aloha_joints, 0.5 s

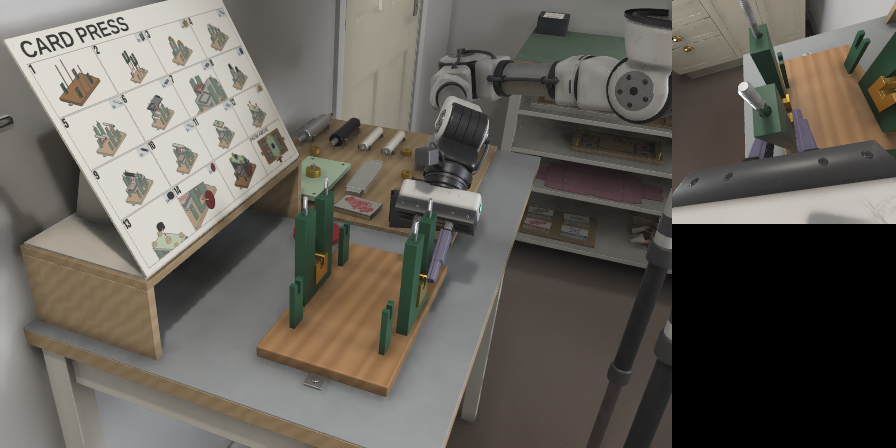R joints 30 80 -95 137 -118 49 24, 499 372 81, 2 74 -67, 100 -2 0, 25. Torso joints 618. Base. Camera 357 1095 550, 30 -82 -48, -93 -37 4
[0.532, 1.391, -1.656, 2.385, -2.059, 0.851, 0.412, 0.23, 0.618, 0.000, 0.000, 0.000]

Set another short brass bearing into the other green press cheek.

[0.534, 1.371, -1.686, 2.377, -2.088, 0.843, 0.406, 0.32, 0.618, 0.000, 0.000, 0.000]
